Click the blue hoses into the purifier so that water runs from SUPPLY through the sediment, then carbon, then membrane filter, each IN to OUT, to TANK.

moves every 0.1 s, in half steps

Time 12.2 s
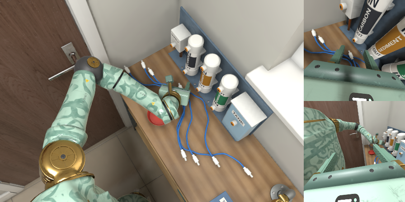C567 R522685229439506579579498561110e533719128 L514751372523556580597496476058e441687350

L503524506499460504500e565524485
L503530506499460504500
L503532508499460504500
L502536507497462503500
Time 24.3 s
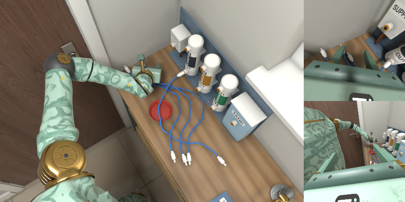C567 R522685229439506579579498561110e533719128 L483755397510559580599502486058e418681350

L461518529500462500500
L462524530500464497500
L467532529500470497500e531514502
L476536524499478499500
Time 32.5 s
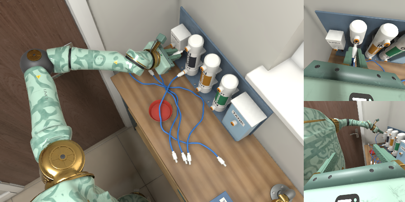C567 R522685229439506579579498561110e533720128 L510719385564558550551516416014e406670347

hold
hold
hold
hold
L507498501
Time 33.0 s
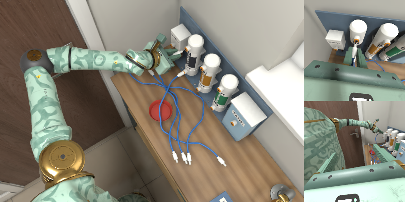C567 R522685229439506579579498561110e533720128 L510719385564558550551516416014e405670347

L513496504
L514496505
L511498505
L509498505
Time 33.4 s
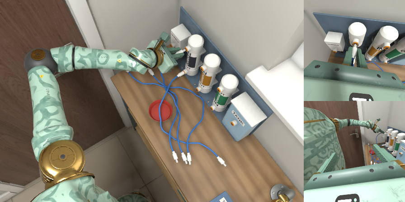C567 R522685229439506579579498561110e533720128 L513719386564558550551516416014e408671348

L509498505
hold
hold
hold
L509498506
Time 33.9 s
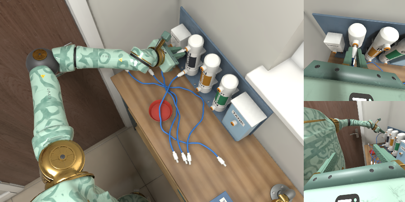C567 R522685229439506579579498561110e533720128 L514719387564558550551516416014e409671348

L517498511
L521498512
L523498514
L526498517
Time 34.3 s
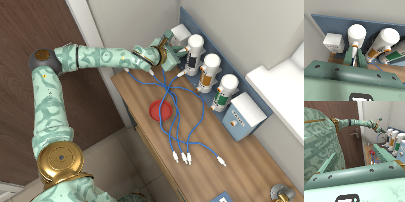C567 R522685228439506579579498562110e533720128 L516719388564559550551516416014e411672349

L527500518
L524498518501500496500
L520498514
L511498508
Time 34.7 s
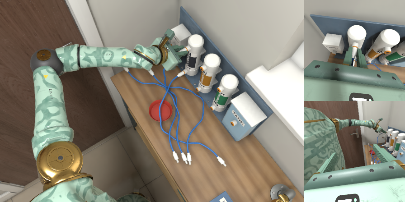C567 R522685228439506579579498562110e533720128 L517719388563559550551516416014e412673349

L503498503
L500498500
L497498497
L497498497
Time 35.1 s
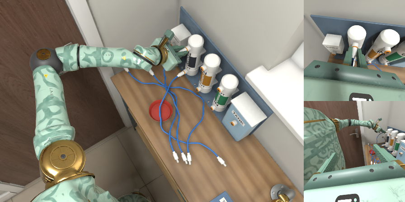C567 R523685229439506579579498561110e533720128 L517719388564558550551516416014e411672349

hold
hold
L497498497500500500540
L497498497500500500540
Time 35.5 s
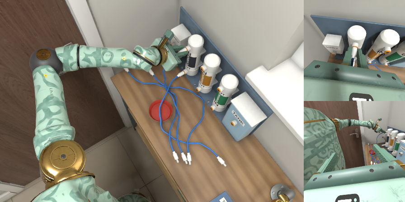C567 R523685229439506579579498561110e533720128 L516719388565558550551516416031e411672349

L497498497500500500526
hold
L489496495500498500500
L469488481500496500500
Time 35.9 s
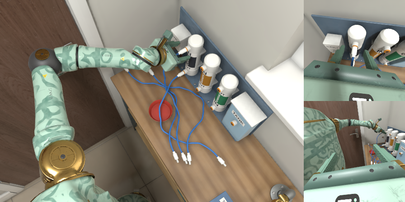C567 R522685229439506579579498561110e533720128 L515719387564558550552516416057e410672348

L441484469500488500500
L417486462497478500500
Re500500500 L412494465496468499500e442484474
L416504472497464497500
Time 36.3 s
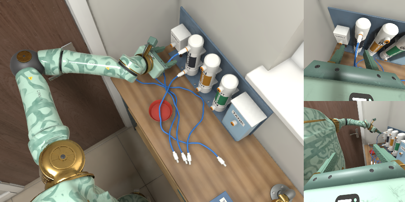C567 R522685229439506579579498562110e533720128 L500716380557558558563514424057e399667344

L426514482497462497500
L432524487496460499500
L439530494496460496500
L445534500496460496500
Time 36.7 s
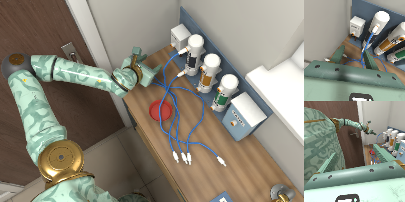C567 R522685229439506579579498562110e533720128 L486720377541558570582510444057e395667342

L451540502497460497500
L456546505497460497500
L465552511497460497500
L471558516499460496500
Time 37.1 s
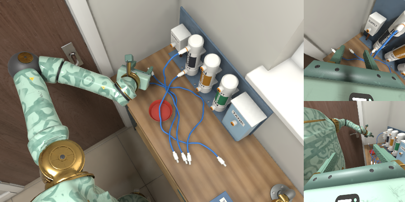C567 R522685229439506579579498561110e533720128 L477730379521559578595507469057e399669344

L476566522499460496500
L484576529499460496500
L496586535497462494500
L508594541497464494500
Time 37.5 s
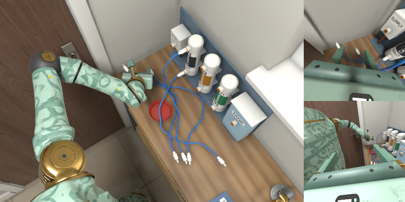C567 R522685229439506579579498561110e533719128 L474745385501559581600503497057e411676348

L519594543499470496500
L529588545500478497500e585546507
L532572539500486497500
L530554532
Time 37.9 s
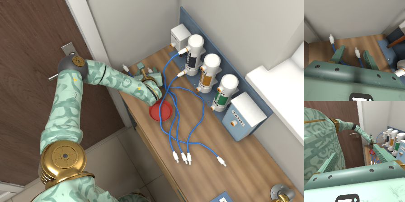C567 R522685229439506579579498561110e533720128 L479763394488559580599500514057e429686350

L522534518499498499500
L511514508
hold
hold
